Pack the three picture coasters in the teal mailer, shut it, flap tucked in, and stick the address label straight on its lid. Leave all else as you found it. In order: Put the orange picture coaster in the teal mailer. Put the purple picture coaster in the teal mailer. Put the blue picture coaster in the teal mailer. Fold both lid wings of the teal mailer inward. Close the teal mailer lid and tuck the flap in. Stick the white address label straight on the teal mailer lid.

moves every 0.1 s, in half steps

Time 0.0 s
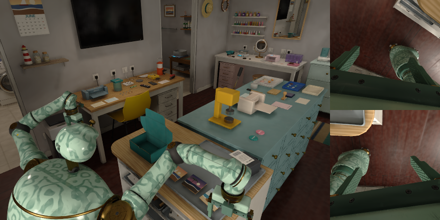C526 R554666364500600500585500448110e514634420 L368666515500600499586500449110e310639482

hold
R500496498 L500494498
R498486498e497488496 L500484498e498470490
R497472496502500500500e492474491 L499472496e494446481
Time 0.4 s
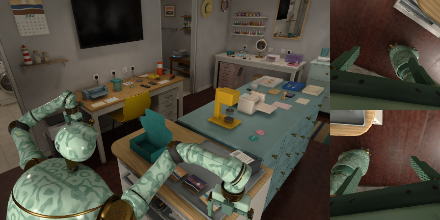C526 R554665364500600500585500448110e513633420 L368664515499600499586500449110e310637481

R497460494e490464490 L497458494502500500500e496432478
R497452494e490458488 L497450496e498426478
R500444500e487450486 L500444498e502420477
R500446500e488452488 L500446498e502422477
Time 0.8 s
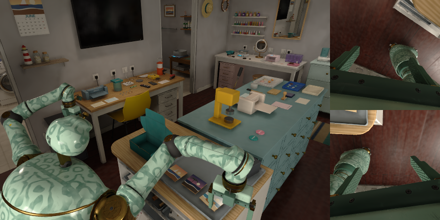C526 R554654364500600501586501448110e511623417 L368653514500600500586500449110e310620476

R500454498e488460490 L500454498e503432481
R500458500e490462492 L500458500e503438483
R500462502e490466492 L500462500e503442485
R500462500e490466492 L500460500e503442485
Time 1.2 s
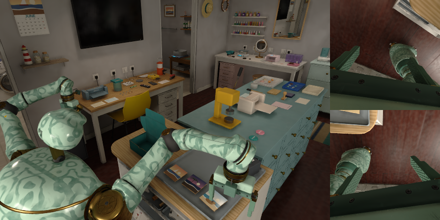C526 R554644364500600501585501448110e509614415 L368643514500600500586500449110e311606472

R500460498e490464492 L500460500500502498500e503442485
R500460498e490464492 L500460498e505440485
R500462500e491466494 L500462500500500500500e506442487
R500460502e491464494 L500460500e508438486
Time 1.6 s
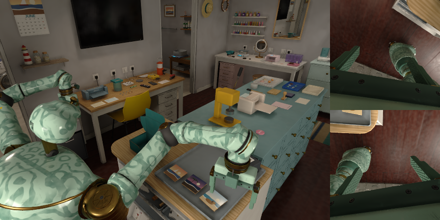C526 R554635364500600501585500448110e507606413 L368634515500600499586500449110e312593469

R500460500e491462494 L500460500e509434484
R500460500e493464493 L500460500500500500500e511432484
R500466500e493470495 L500466500e512434486
R500476500e495478497 L500478502e512444488
